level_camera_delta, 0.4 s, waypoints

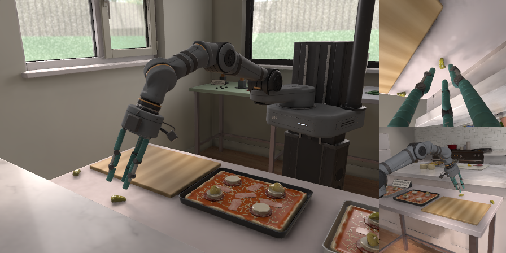R -193 358 748, -38 91 -18, 68 15 -72, 41. Base. Camera 421, -1 28 96, 100 2 0

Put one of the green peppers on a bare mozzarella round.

R483541492500496500500 B500500500
